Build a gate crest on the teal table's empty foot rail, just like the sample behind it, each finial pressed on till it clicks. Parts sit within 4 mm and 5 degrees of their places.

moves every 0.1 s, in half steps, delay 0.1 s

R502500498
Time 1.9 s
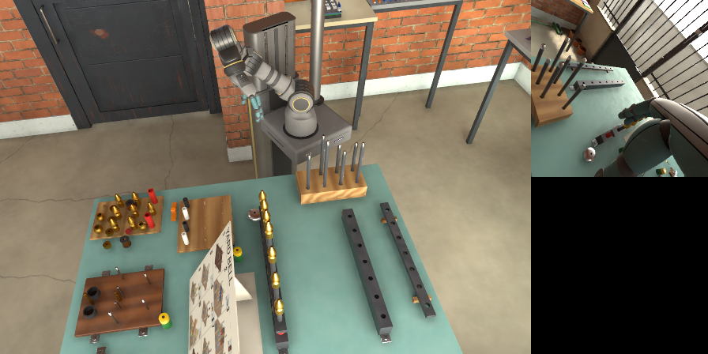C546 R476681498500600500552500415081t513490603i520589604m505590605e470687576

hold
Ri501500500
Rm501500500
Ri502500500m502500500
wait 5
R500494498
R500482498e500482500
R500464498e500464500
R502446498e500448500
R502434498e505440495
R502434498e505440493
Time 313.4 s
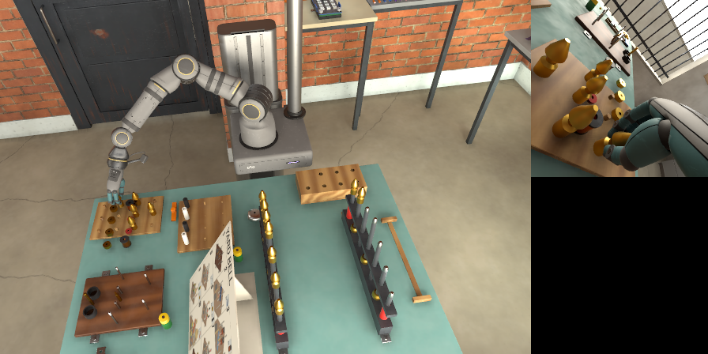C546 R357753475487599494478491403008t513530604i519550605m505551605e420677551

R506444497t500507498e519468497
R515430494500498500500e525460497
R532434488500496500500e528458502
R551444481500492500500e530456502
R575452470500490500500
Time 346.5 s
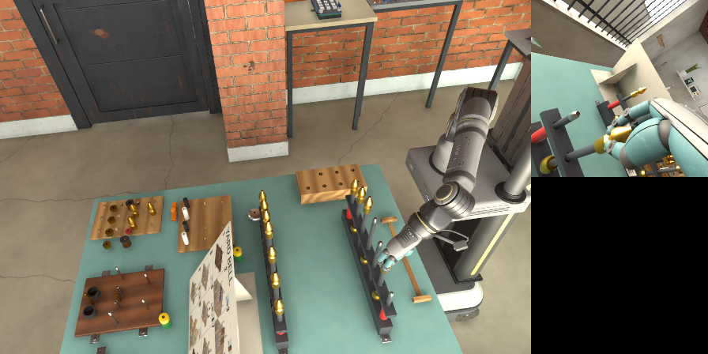C546 R558710380483598507412488454001t516534602i522552605m504543601e622658461

R498536500502500500500t496501500i497492498m501506504
R496536501t498503499i498494498m501503502
Rt498502499i498494498m501504502
R495530503505500497500t498500500i498495499m501505503
R496520501
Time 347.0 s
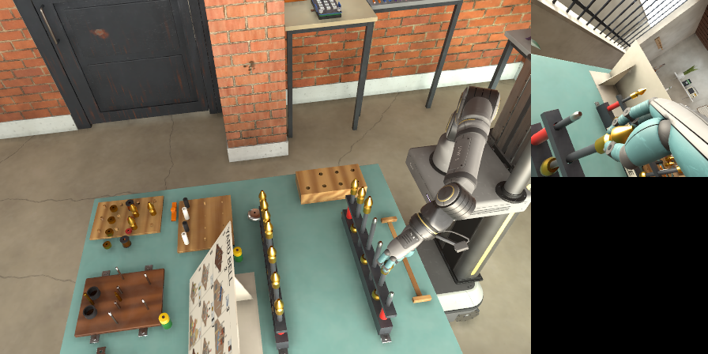C546 R559710380482598507412487454002t516533603i522553605m504543601e622658461

R496504501
R496488501
R496480501
R497476504t498502499m501503502
R499482504t500504498m500502501
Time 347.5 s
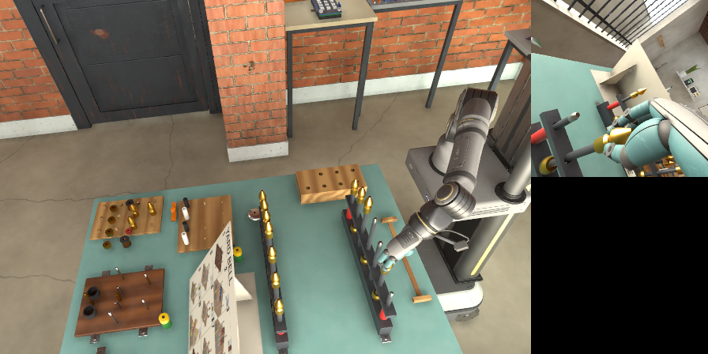C546 R558708380483598508412489454005t514531603i521552606m505544602e622658461

Rt501506498m500501501
Ri498494498
Rt501507498i498493498m500500501
Rt500508497
R500498502t501509497i498492498m500499500
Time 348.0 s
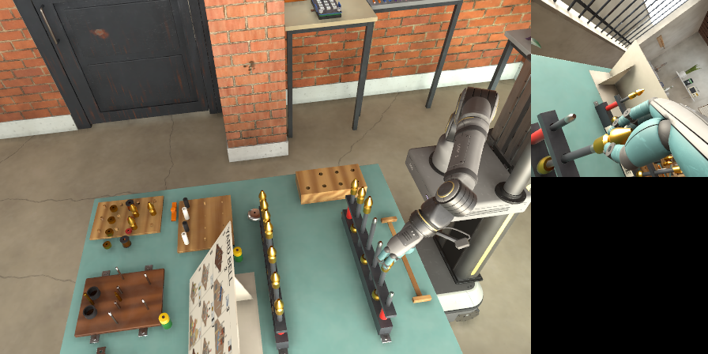C546 R558707380483598508412489454004t514532603i521552606m505544603e622658461

R500492502t501511496m500498499
R498486502t501510497
R498480502t500509497m500499500
R498480502t500508498i499493498
R500484502t500506498m501500500
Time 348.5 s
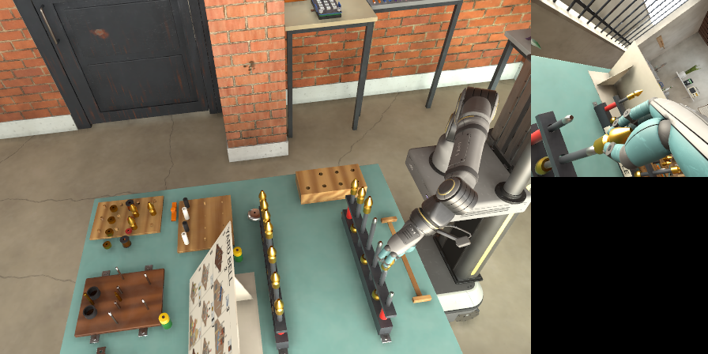C546 R558704380483598509412489454004t515532603i521552606m504544603e622658461

Rt500505498i499494498m501501500
Rt500503499i499495499
Rt499502500i498496499m500501501
Rt499504499
hold
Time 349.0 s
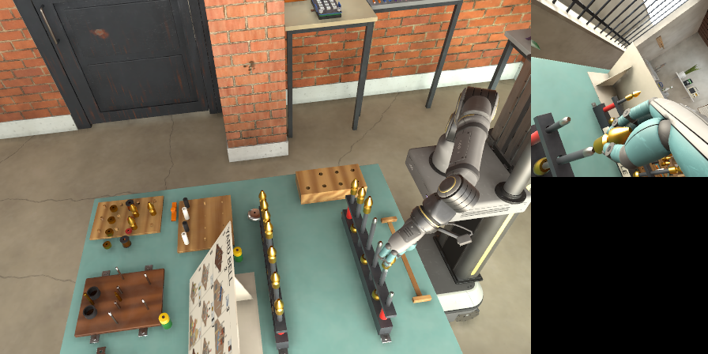C546 R558703380483598509412489454005t515531604i521553606m505544603e622658462

R497500504497500495500t500503499i499496499m500502501
R497502506491500491500t499501499m500503501
R495506509484500484500
R494508513480500481500
R494510511482500481500t500504499m500502501
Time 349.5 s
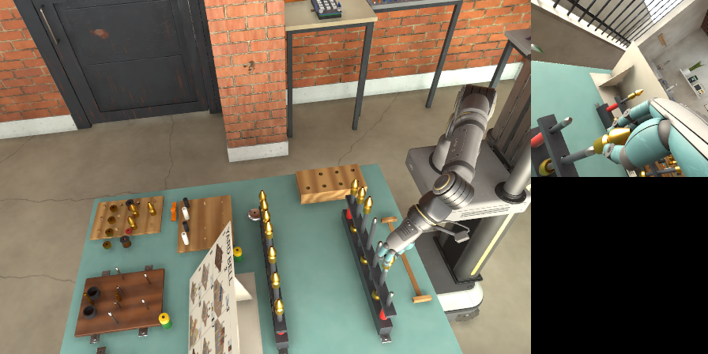C546 R558704381490600502411492455006t514530603i521552606m505544603e621657464

R497512508488500486500t501508498i499495499m500499500
R497518504t502510497i499493498
R500526502m500498499
R500534502t501508497
R500540502t500506499i498495499m500499500
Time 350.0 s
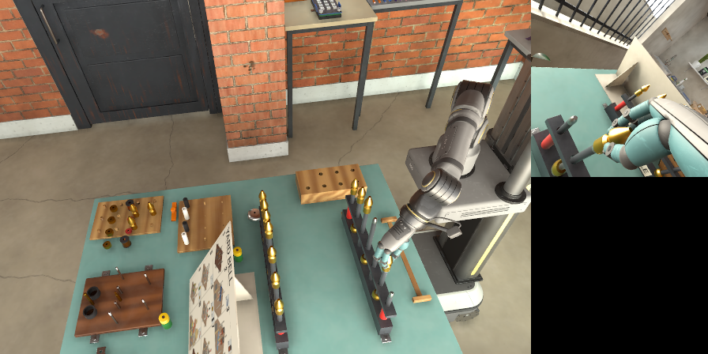C546 R558709381496600497411495455004t515531603i521552606m505544602e620656466

R498544502t500505499
R500554502m500500501
R498560502t499504499i498494498m501503502
R498564502
hold
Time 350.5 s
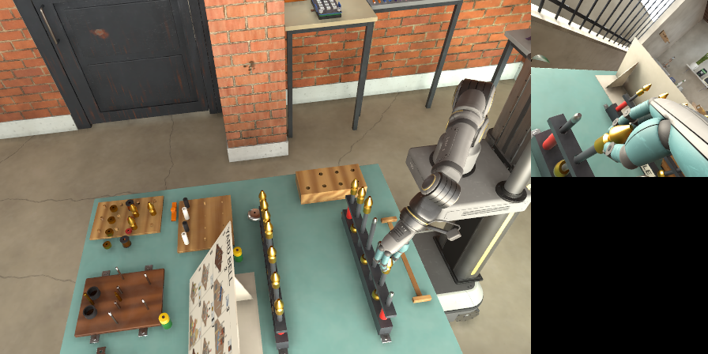C546 R558710381494600493411492455004t515532603i521554606m505543601e620656466

R495504495500500500500t498503499
hold
hold
hold
R500506502502500498500
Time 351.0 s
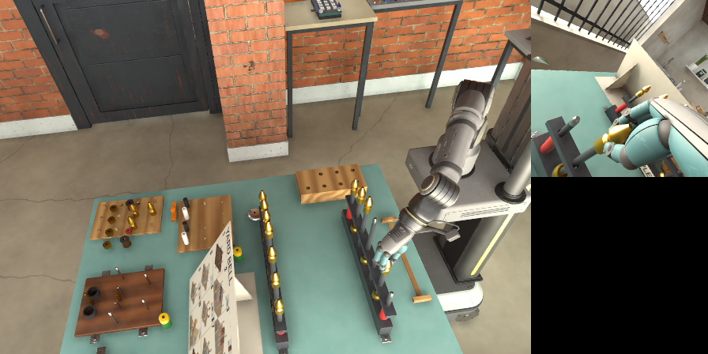C546 R558710380494600493411491455004t515532603i521554606m505543602e620656466

hold
R498504502
R498502502
R498500502
R498498502t499503499
R499494504t499504499m500502502
R499488506502500498500t499505498i499492498
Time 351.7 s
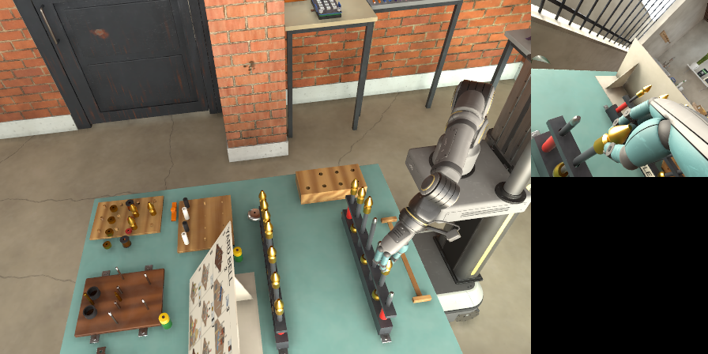C546 R558710380495600494411493455004t515532603i521553606m505543602e620656466

R499484506504502499500t500507498m500501501
R499482506505502497500t500508498i499492498
Rt501507498
Rt501503499i498494499m500502501
R499496504t501501500i498495499
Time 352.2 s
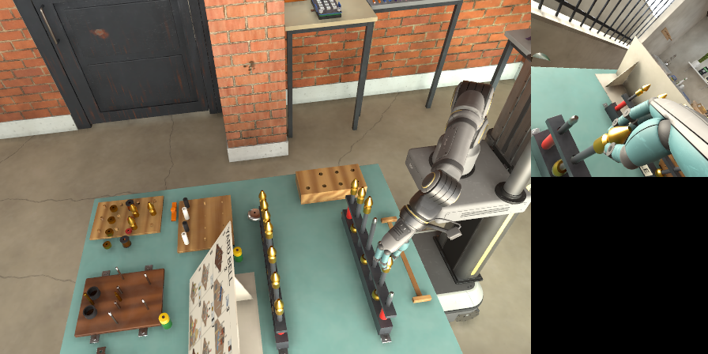C546 R558708381496600496411495455004t514532603i521553606m505543603e620656466

Rt501500500m500503501
hold
R500498502t500501500i499496499
R500504502t500501500i500497499m500502501
R498510502t500501500
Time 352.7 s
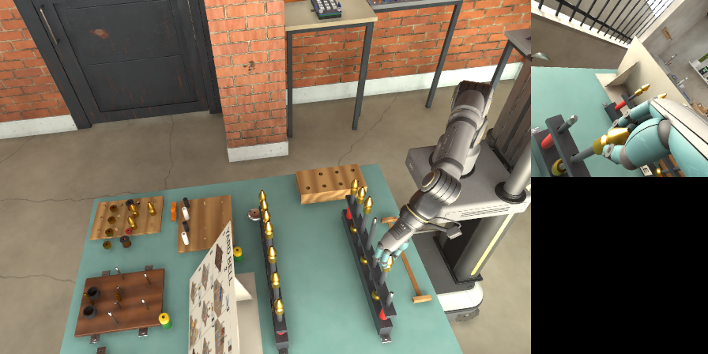C546 R558707381496600496411495455007t514529604i520552606m505546603e620656466

R498514502
R498512502i499497499m501502501
Rt500501499
R500504502
Ri500498500
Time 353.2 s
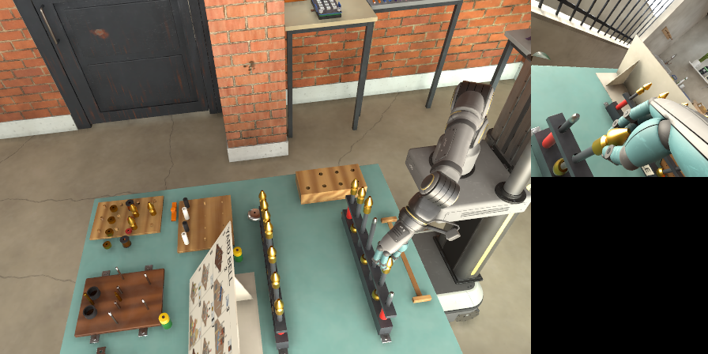C546 R558710381496600496411495455009t514528604i520551606m505547604e620656465

Rt500506499m500500501
Rt501511497i499496499m500499500
Rt501508498i499497499
Rt500501500i500499500
Rt500498500i500501500m500501500
Rt500497500i500502500m500502500
Rt500497500i500502500m500503500
Rt500496500i500503500m500504501
Rt500493500i500508499m500509501
